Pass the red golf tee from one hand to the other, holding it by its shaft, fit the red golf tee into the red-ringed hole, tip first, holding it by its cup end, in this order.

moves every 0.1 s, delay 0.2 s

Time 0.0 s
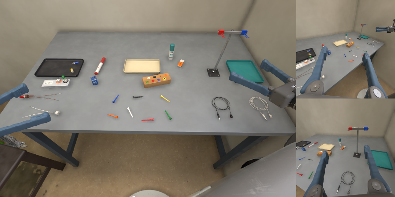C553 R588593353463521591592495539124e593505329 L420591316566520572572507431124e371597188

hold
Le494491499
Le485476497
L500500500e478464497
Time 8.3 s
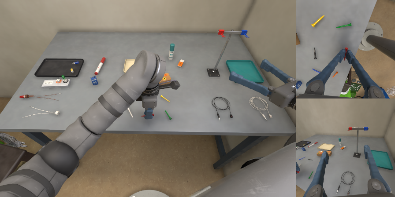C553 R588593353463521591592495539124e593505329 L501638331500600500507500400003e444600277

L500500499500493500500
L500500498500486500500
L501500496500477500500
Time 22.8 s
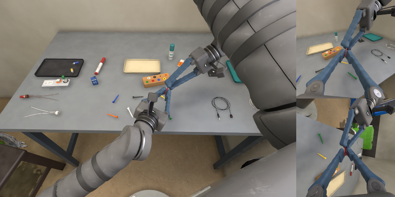C553 R520611349423556471448417478005e523513336 L518614345541524588587519454003e424624245

hold
L500500500500500500510
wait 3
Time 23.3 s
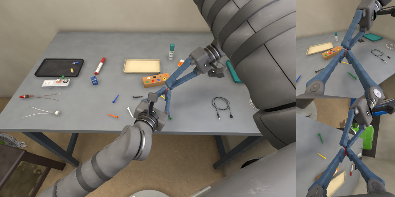C553 R520611349423556471448417478004e523513336 L518614345541524588587519454003e424624245

hold
hold
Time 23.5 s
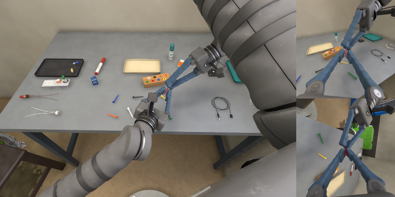C553 R520611349423556471448417478004e523513336 L518614345541524588587519454016e424624245

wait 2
L495502492
L490503484
L482503475
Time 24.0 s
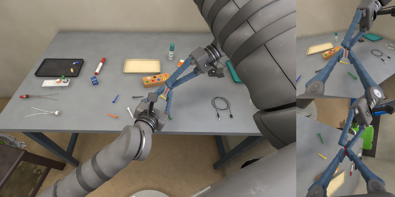C553 R520611349423556471448417478004e523513336 L518614345541524588587519454016e424624244

R499500501501500499500 L475501473
R497501506505497499500e489503497 L469496478
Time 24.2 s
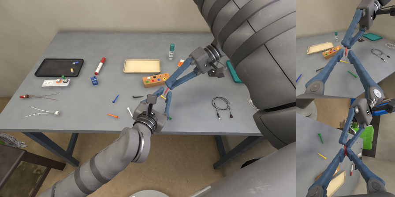C553 R520611349423556471448417478004e523513336 L517615343541524588587519454016e423624243

R495502511510492498500e481507495 L466490487500500500540
R492504519516487498500e478507493 L470487495500500500540
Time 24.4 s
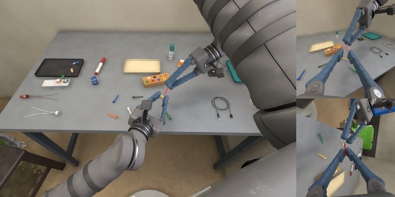C553 R520611349423556471448417478004e523513336 L513615338541524588587519454016e419625238

R489505524521484497500 L476488500500500500540
R488505528525481496500 L486492501500500500540
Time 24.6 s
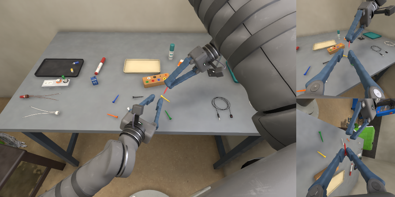C553 R519611351424559471448419472004e520514335 L507613335541524588587519454016e413624235

R487505531527480496500 L493496501500500500540
R486505532528479496500 L499499500500500500536
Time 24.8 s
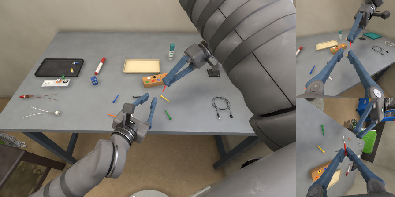C553 R517612354428563471450424458004e516515334 L502611334541524588587519454016e408622235

R486506533528479496500
R486506533528479495500
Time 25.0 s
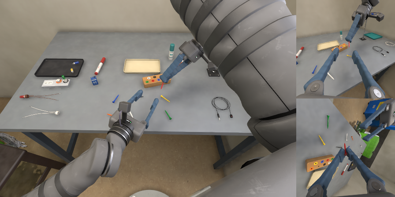C553 R515613360433569473455433441004e512515332 L501610335541524588587519454057e407621235

R486506534528478495500 L500500500
R486506533529478496500e483501489
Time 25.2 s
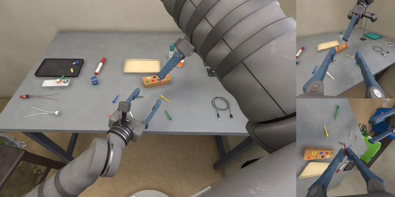C553 R512614367439576478465449422004e507516329 L501610335541524588587519454070e407622235

R487508532528479496500e485502490
R489517527526481496500e486507493
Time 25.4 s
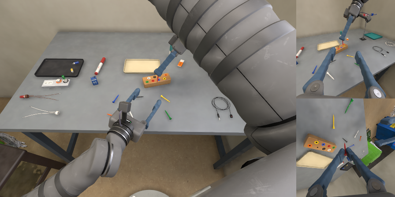C553 R510615371443580481472460413004e505516328 L501610335541524588587519454070e407622235

R491526521522484496500
R495529513516489498500
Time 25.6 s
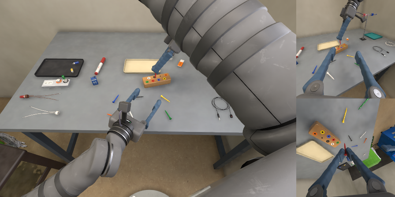C553 R508616377447584488484476404004e503517326 L501610335541524588587519454070e407622235

R498524506510494499500
R500516501505497499500
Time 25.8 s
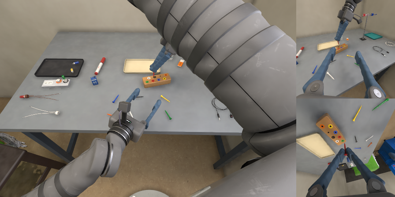C553 R505621382450587496497493400004e500521326 L501610335541524588587519454070e407621235

R500509500
R501506500
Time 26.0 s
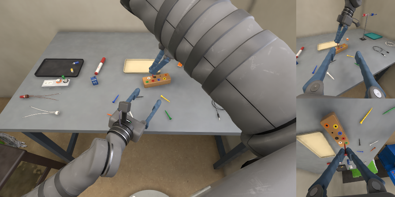C553 R505625383450587499500499400004e499523326 L501610335541524588587519454070e407621235

R500504500501500500500
hold
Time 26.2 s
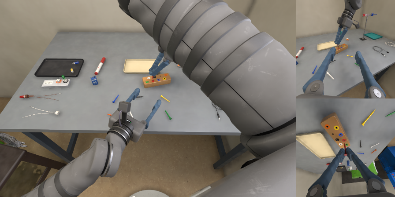C553 R505627383451587499501500400004e499523326 L501610335541524588587519454070e407621235

hold
hold
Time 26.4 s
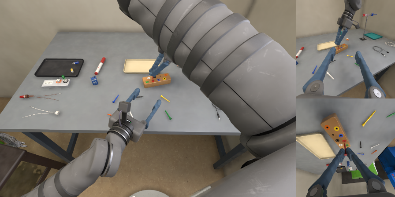C553 R505627383451587499501500400004e499524326 L501610335541524588587519454070e407621235

hold
R501503500
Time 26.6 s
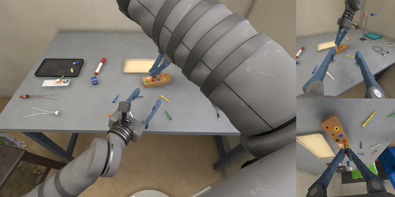C553 R505628383451587500501501400004e499524325 L501610335541524588587519454070e407621235

R501506501499500499500
R501509501
R501510501
